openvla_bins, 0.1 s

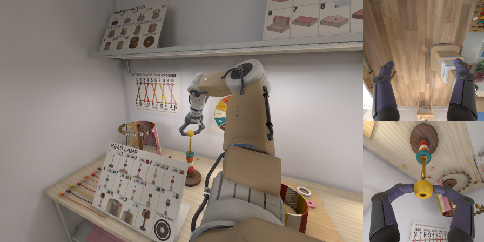R 46 75 758, -13 77 63, -94 11 -33, 30, tips 0 -24 129, 0 23 130. L -518 372 -170, 0 95 33, 36 -30 88, 126, tips 0 75 146, 0 -74 147. Base. Head -69 19. Camera 593, 0 -95 -33

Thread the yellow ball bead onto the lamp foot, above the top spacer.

128 130 129 128 128 128 30 128 128 128 128 128 128 128 128 128 128 128 128 255 128 128 128 128 128 128 128 128 128 128 128
